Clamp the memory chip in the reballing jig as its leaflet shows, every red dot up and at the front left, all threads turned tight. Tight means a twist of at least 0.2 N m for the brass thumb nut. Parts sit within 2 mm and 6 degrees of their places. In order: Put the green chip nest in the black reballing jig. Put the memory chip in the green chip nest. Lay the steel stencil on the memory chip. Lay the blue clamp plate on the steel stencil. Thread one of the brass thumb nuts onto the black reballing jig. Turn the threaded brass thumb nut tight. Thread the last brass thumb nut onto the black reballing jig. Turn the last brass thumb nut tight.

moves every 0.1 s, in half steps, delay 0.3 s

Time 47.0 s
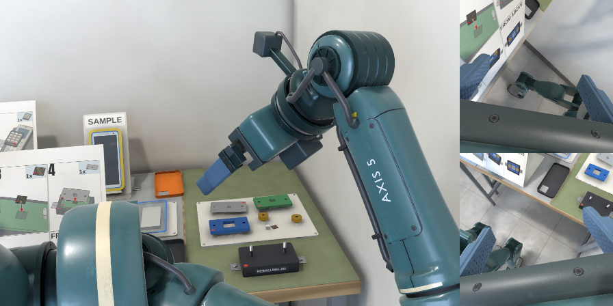C522 R498560388451568555567490573110e542583316 L391585427573569504543459419110e308591382

hold
R500496500 L500496500
R500484500e500484500 L500484500e500484500
R500468500e500468500 L500468500e500468500
R500454500e501456502 L500454500e501456502
R500448500e504452505 L500448500e501452504
R500456500e503456503 L500454500e501458502
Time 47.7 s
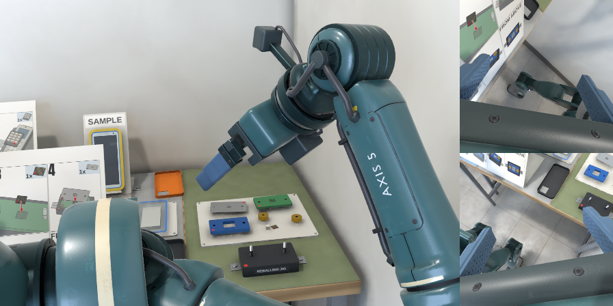C522 R498556388451568555567490573110e542579316 L391581427573569504543459419110e308588382

R500464500e501466502 L500464500e500464500
R500464500e499466498 L500466500e500464500
R500466500e499464498 L500466500e500464500
R500470500e499468498 L500470500e500468500
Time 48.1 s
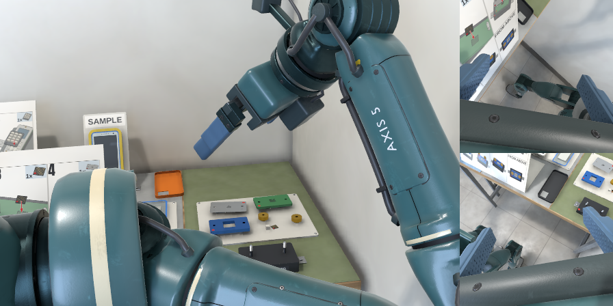C522 R499546388451568555567490573110e542570317 L390571427573569504543459419110e308579382

R500468500e500468500 L500468500e500468500
R500468500e500468500 L500468500e500468500
R500468500e500468500 L500468500e500468500
R500470500e499470498 L500470500e499470498
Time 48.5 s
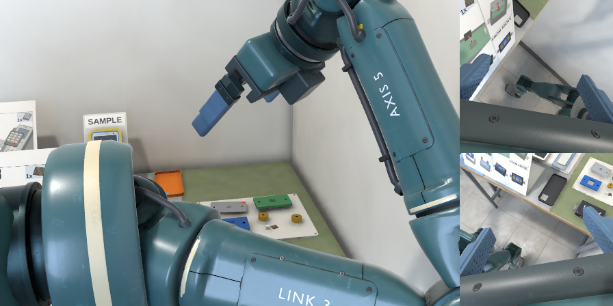C522 R499539388451568555567490573110e542563317 L391564427573569504543459419110e308571382

R500480500e496476493 L500480500e499474496
hold
hold
hold
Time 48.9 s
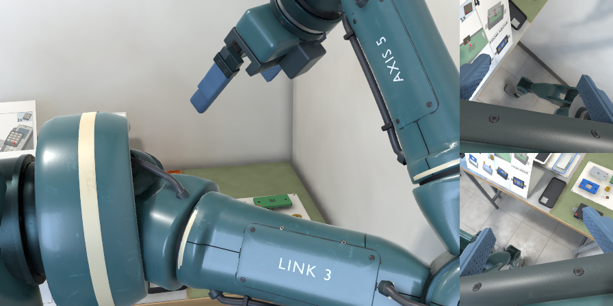C522 R499533388451568555567490573110e542557316 L391558427573569504543459419110e308565382

hold
R500498500
B503500500
B514501500
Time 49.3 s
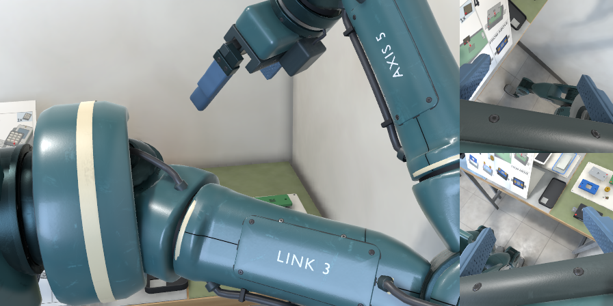C522 R499533388451568555567490573110e542557316 L391559427573569504543459419110e308565382

B529502500
B544503500
B553503500
B556503500
B552503500
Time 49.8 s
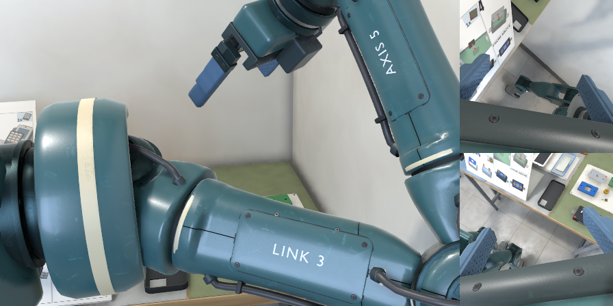C522 R497533395451568555567490573110e539557326 L389558434573569504543460419110e305565392

B542502500
B528501500
B512501500
hold
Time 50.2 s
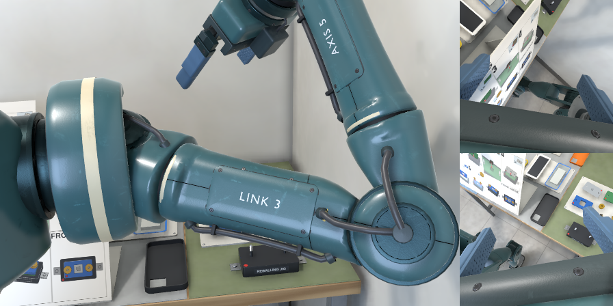C522 R491533418451568554567490573110e534557348 L383559457573569504543459419110e300565413

hold
hold
hold
hold
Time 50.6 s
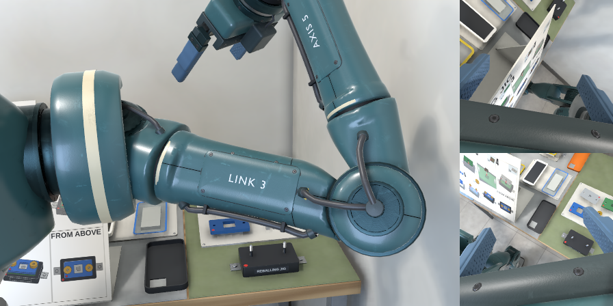C522 R489533422451568555567490573110e533557350 L382558461573569504542459419110e299565416

hold
hold
hold
hold
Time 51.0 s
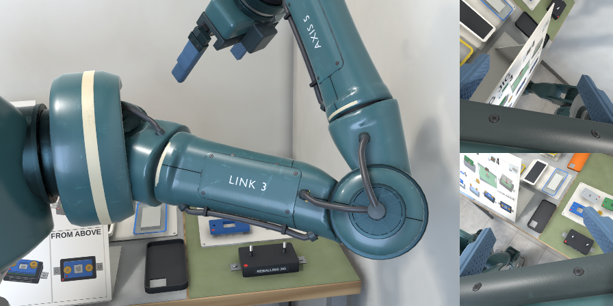C522 R490533422451568555567490573110e533557350 L382558461573569504543459419110e299565416

R501500502
R502500508498504501500
R505498517497508503500e499482498
R508498527495512504500e499472496
R511498536493514506500e500470494
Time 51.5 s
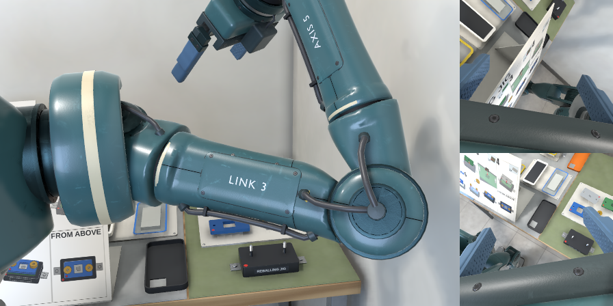C522 R490533422451568555567490573110e533556351 L382558461573569504543459419110e299565416

R515500544492518507500e502460499
R517504551489522505500e500454500
R521506558489524505500e499446502
R525512564490526503500e497444505
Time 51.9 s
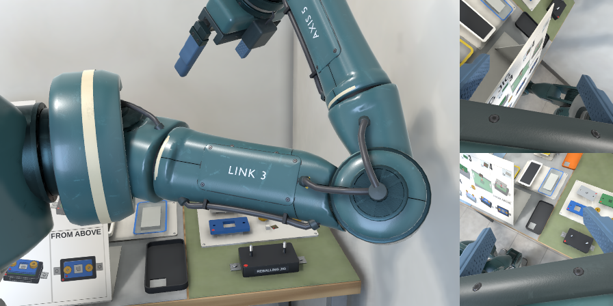C522 R492533429453569556574496567110e533550350 L382559461573569504543459419110e299565416

R529516569490528503500e497440509
R531520570490528501500e496438516
R534526571489528499500e495436518
R535532571491526498500e495440524
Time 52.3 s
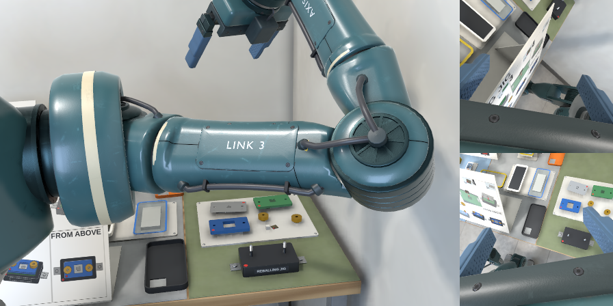C522 R496535441462572558585503553110e533538351 L382558461573569504543459419110e299565416

R536536566493526496500e493444527
R535538563494524495500e493448531
R533538557494522495500e493454533
R532538553496520493500e493458533
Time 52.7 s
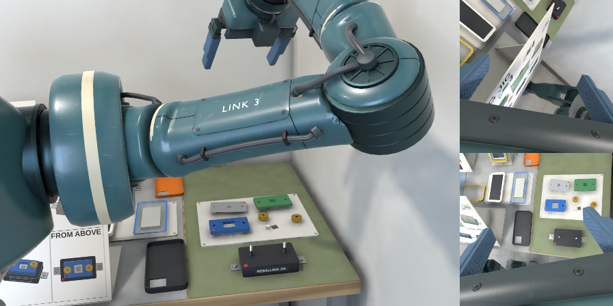C522 R503541456473577558593506535110e532525357 L382558461573569504543459419110e299565416

R530538545496516493500e492462536
R526534538496514495500e492468529
R522530531498510494500e493476527
R519526523498508494500e495482520
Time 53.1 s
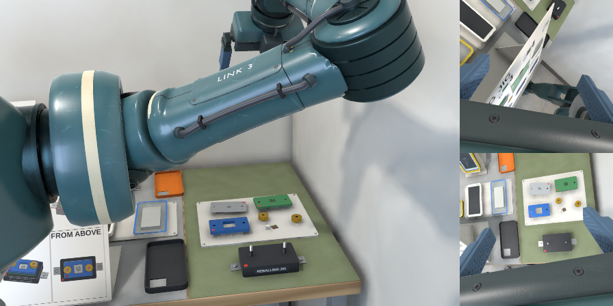C522 R510549469485580558598504520110e530516364 L382558461573569504543459419110e299565416

R513520515499506496500e496486516
R507512510e497492509
hold
hold
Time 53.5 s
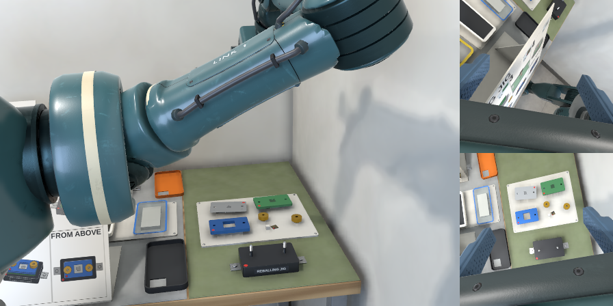C522 R514555475492582557599501513110e529511369 L382558461573569504543459419110e299565416

hold
hold
R502526514
R503552530498500499500
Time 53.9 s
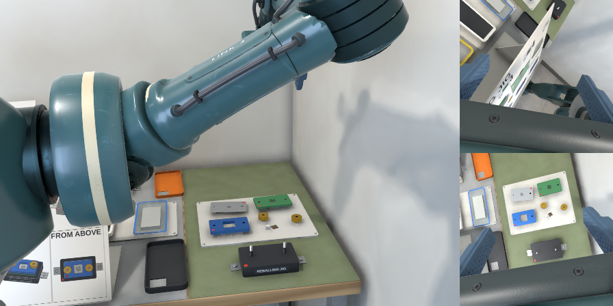C522 R515556476493582557599500512110e529511370 L382558461573569504543459419110e299565416

R505576546
R505588553498498501500
R506594555498498501500
R506594557498500499500
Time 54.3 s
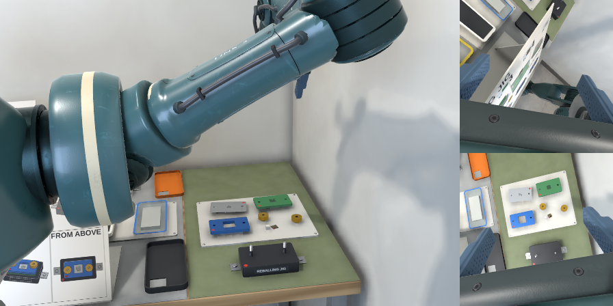C522 R515565481493582556599500512110e531513376 L382558461573569504543459419110e299565416

R506594557498500499500
R504594555498498499500
R504594557
R504592557
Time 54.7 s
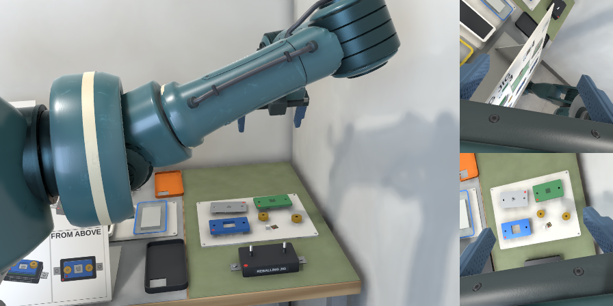C522 R516585493493584554599500513110e535523391 L382558461573569504543459419110e299565416

R507592552498500501500e502678541
R508590550e481676543
R504586555498498499500
R502590556
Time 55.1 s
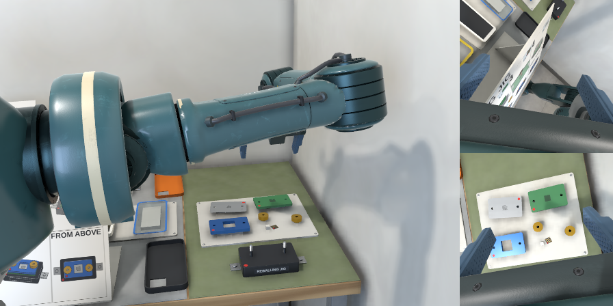C522 R518605504492585553599501514110e537551402 L381558461573569504543459419110e299565416

R501588554498498499500
R503582551
R504564541499500498500
R502544529
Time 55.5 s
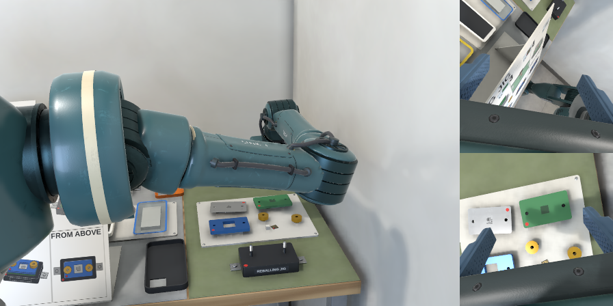C522 R519624516492586551599501515110e528576413 L382559461573569504543459419110e299565416

R503520516
hold
R502500501500500500500
hold
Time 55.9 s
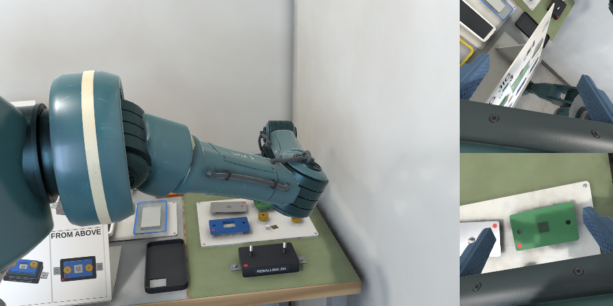C522 R519635522492586551599500515110e521582420 L382558461573569504543459419110e299565416

hold
R504512499
R508524498502502501500
R507528496
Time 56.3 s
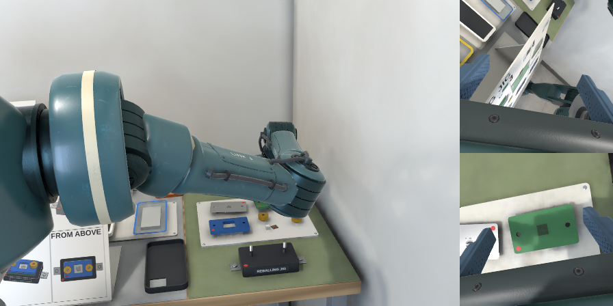C522 R519635523492586551599500515110e521582420 L382558461573569504543459419110e299565416

R503524497
R500514500
hold
hold
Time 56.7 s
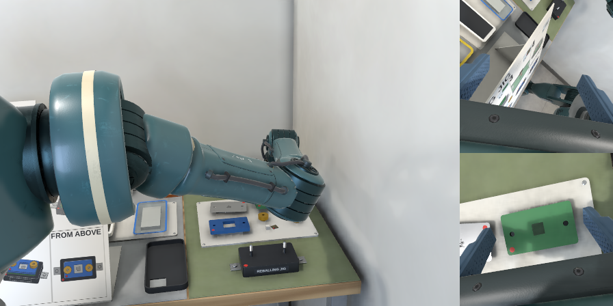C522 R520640522492585551599501514110e521584419 L382558461573569504543459419110e299565416

hold
R500498500500500500460
R500500500500500500460
R500500500500500500460
R500500500500500500460
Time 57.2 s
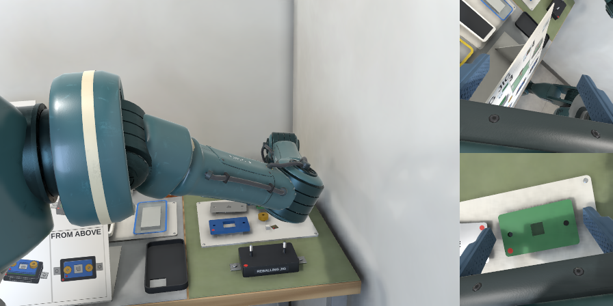C522 R520641522492585551599501514109e520584419 L382558461573569504543459419110e299565416

R500500500500500500490
R500500500500500500490
R500486500500500500490
R500460500
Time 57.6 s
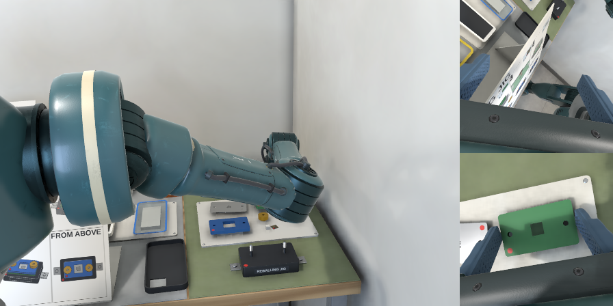C522 R520641522492585551599501514091e520584419 L382558461573569504543459419110e299565416

R500440485
R496436457
R493452427
R489478407500500500500
R487494400e557370433
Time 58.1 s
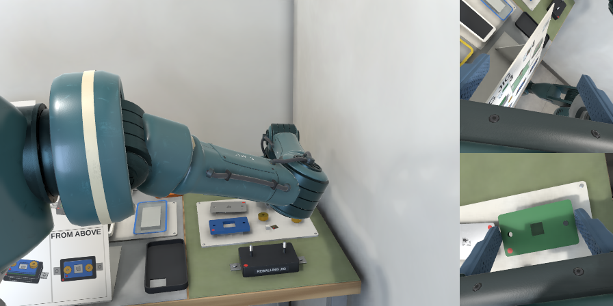C522 R520632520492585552599501514091e526579415 L382559461573569504543459419110e299565416

R482500397e539322461
R483500394e511314482
R485502394499502502500e489344493
R489502393
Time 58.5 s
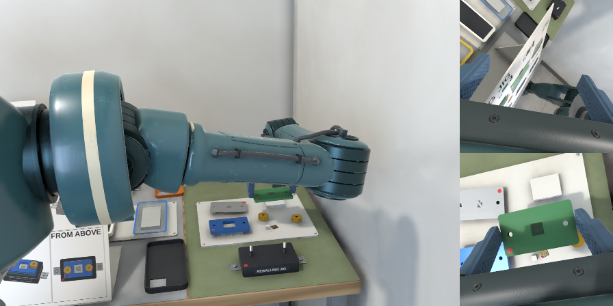C522 R518627501493585552599500514091e537553401 L382558461573569504543459419110e299565416

R487502391
R487502398
R487502408499502502500
R489506428
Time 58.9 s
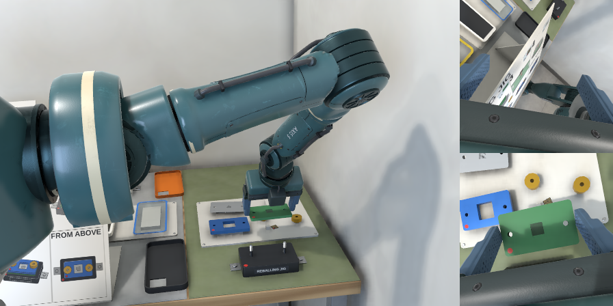C522 R515628479493586551599501513091e535527397 L381559461573569504543459419110e299565416

R493514454
R498514478
R500510492
hold
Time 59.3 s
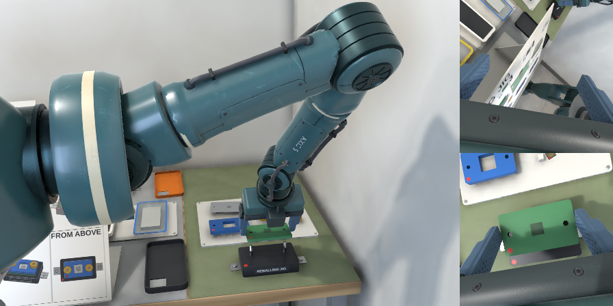C522 R512628461492586551599502512091e536525387 L382558461573569504542459419110e299565416

hold
hold
R503502503
R504504505501502498500
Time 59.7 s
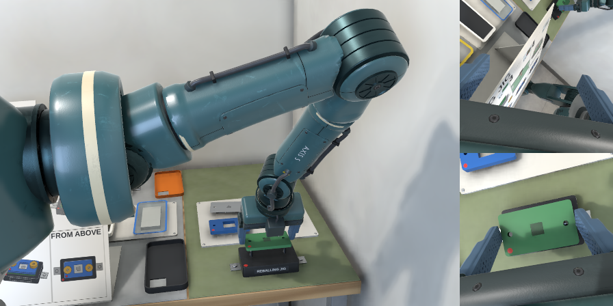C522 R512630459492586551599502512091e536526387 L382558461573569504543459419110e299565416

hold
hold
hold
R500502500
R500504500499500502500
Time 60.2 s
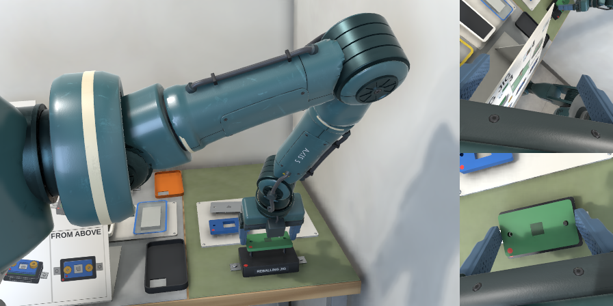C522 R513631460494586551599501511091e537527387 L382558461573569504543459419110e299565416

R500506500
R500506500
R500506500
R500508500
R500510500
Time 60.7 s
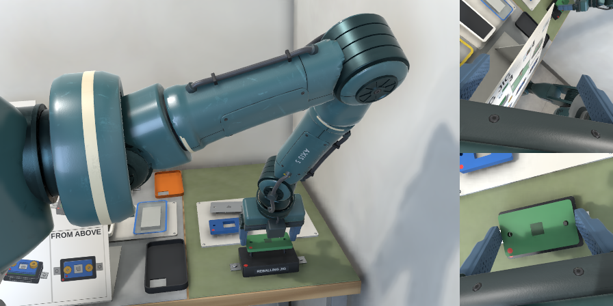C522 R513632460493586551599502511091e537528387 L382558461573569504543459419110e299565416

R500512500
R500512500
R500510500
R499510498
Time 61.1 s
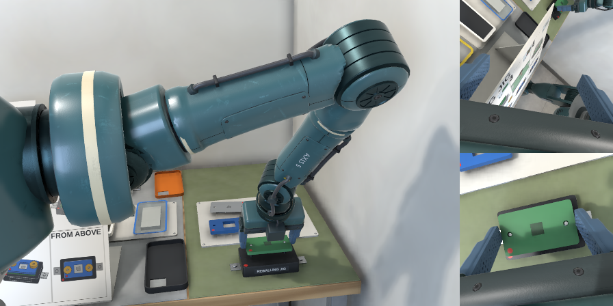C522 R513634460493586551599502511091e537530388 L382558461573569504543459419110e299565416

R499514498
R499518498
R500502500498500501500
hold
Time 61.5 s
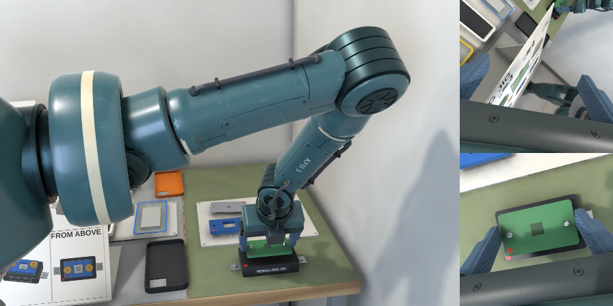C522 R513635460493585552599501511091e538531387 L381558461573569504543459419110e299565416

hold
R500498500
hold
hold
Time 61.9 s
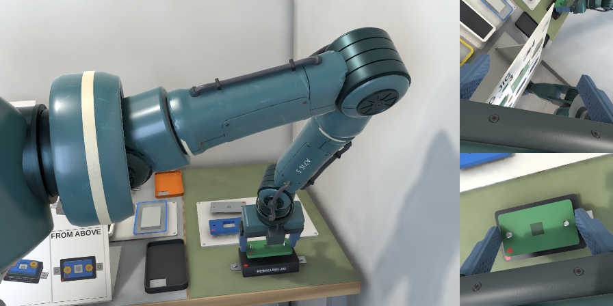C522 R513635460493586551599501511091e538531388 L382559461573569504543459419110e299565416

hold
R500500500
hold
R499502498
R501502498
R500502500
R501502502
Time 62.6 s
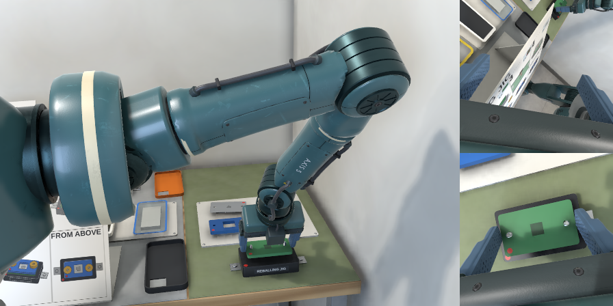C522 R513635460493586551599501511091e538531387 L382558461573569504543459419110e299565416

R498502501
R499502496
R499502498
R502502499
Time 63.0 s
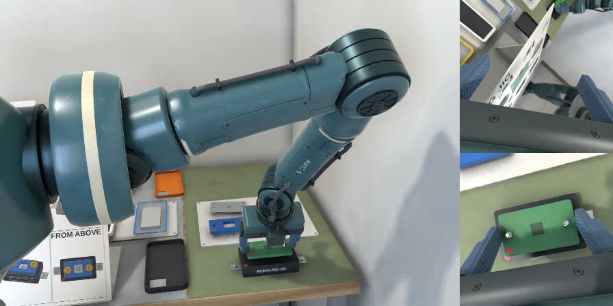C522 R513636460493586551599501511091e538531388 L382558461573569504543459419110e299565416

hold
R500502500
hold
hold
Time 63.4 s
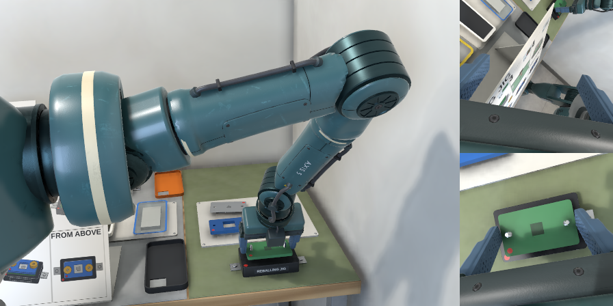C522 R513636460493586551599501511091e538532388 L382558461573569504543459419110e299565416

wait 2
R500504500
R498506501500498500500
R498510501
R500510500
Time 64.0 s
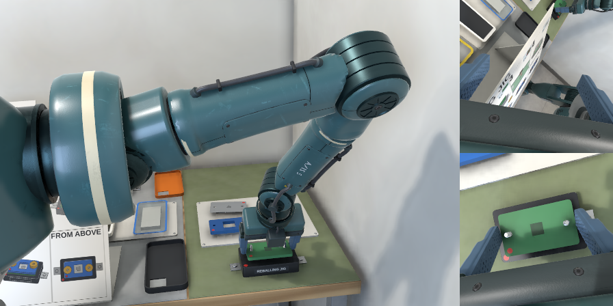C522 R513636460493586551599501511091e538532388 L382558461573569504543459419110e299565416

hold
hold
R500500500500500500514
hold
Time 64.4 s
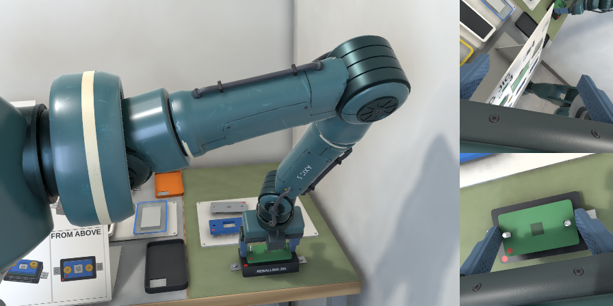C522 R512638460493586551599501512091e538534388 L382558461573569504543459419110e299565416

hold
hold
hold
R500486500
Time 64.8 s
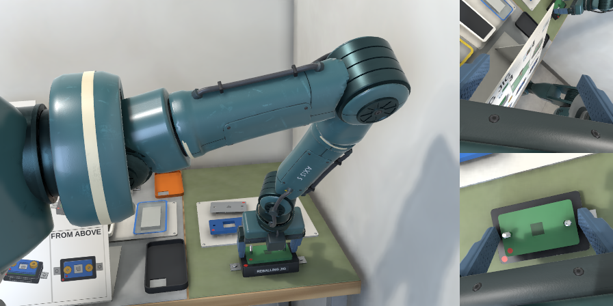C522 R512638460493586551599501512105e538534388 L382558461573569504543459419110e299565416

R500468500
R500462500
R500466500
R500480500
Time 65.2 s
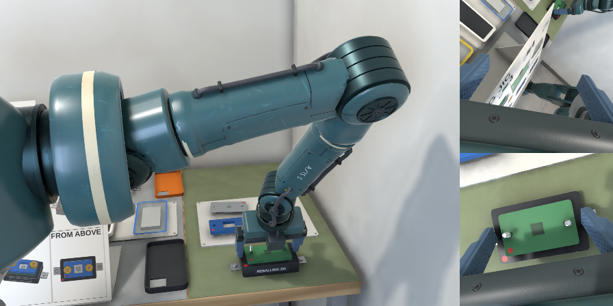C522 R513636460493586551599501512105e538531387 L382558461573569504543459419110e299565416

R500492500
hold
hold
R506498519500518500460
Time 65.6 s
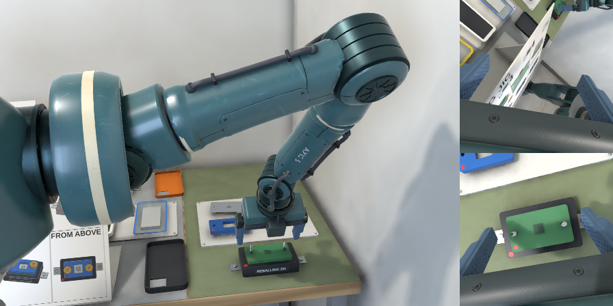C522 R512630460493586551599501512105e537527386 L382558461573569504543459419110e299565416

R511498538500536500460
R515498558500554500460
R520498567500564500460
R521498571500570500460
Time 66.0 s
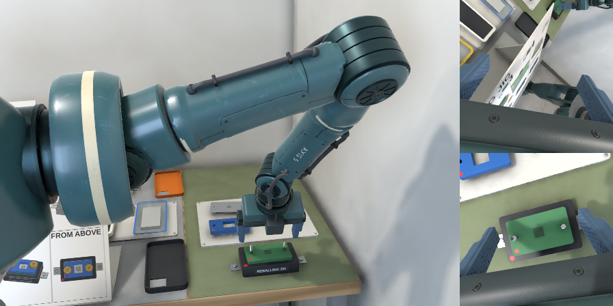C522 R514630464499586551600501499090e537530387 L382558461573569504543459419110e299565416

R522500569498570501460
R519506565489568505461
R517512558481566514500
R510522547474558524500
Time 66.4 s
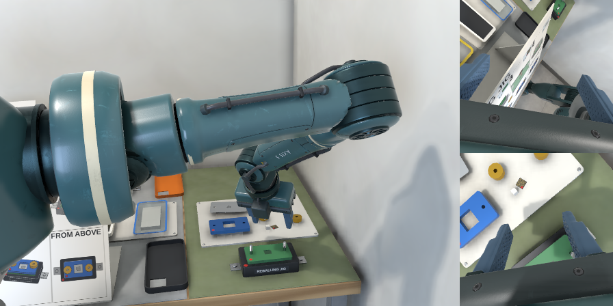C522 R518630478522586545588502453054e538545397 L382558461573569504543459419110e299565416

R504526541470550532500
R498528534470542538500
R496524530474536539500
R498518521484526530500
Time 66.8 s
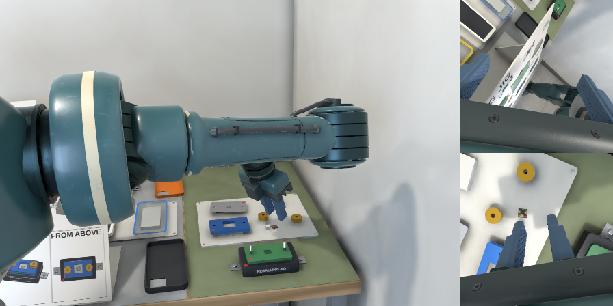C522 R520634489521596518560502420024e533561411 L382558461573569504543459419110e299565416

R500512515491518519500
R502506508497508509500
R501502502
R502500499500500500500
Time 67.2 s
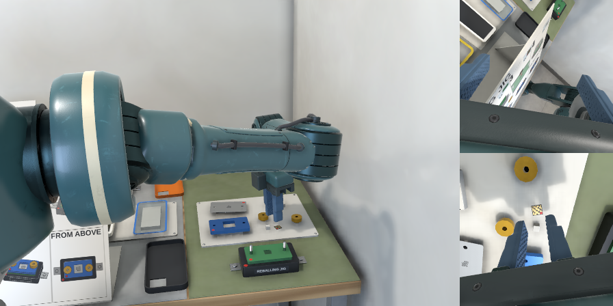C522 R519638494500600501542501409024e527568420 L382558461573569504543459419110e299565416

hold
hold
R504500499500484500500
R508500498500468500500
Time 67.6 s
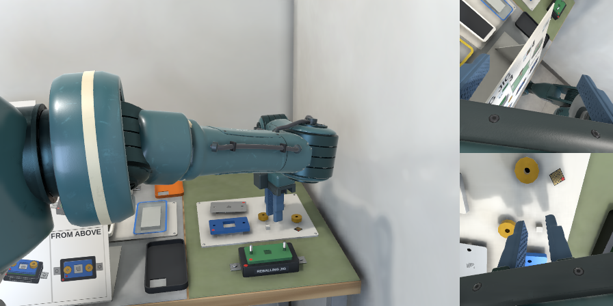C522 R519638494499600501541501409024e527568420 L382558461573569504543459419110e299565416

R513500496499452498500
R515502495499440498500
R517500495500434500500
R517500495498434501500
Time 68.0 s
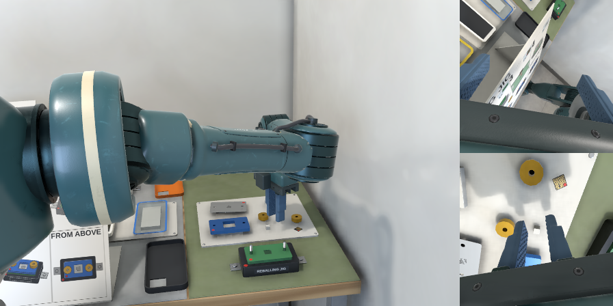C522 R521638494499600501559501419024e527568420 L382558461573569504543459419110e299565416

R517500495500434500500
R516500497500434500500
R517500495500432500500
R515500495500432500500
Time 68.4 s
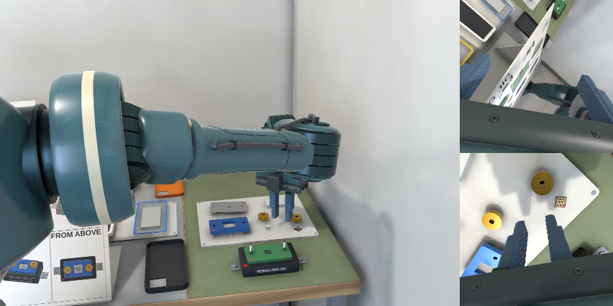C522 R524638493499600500590501456024e528567419 L382558461573569504543459419110e299565416

R517500495500434500500
R518500497500434500500
R515500495500434500500
R515500495500434500500
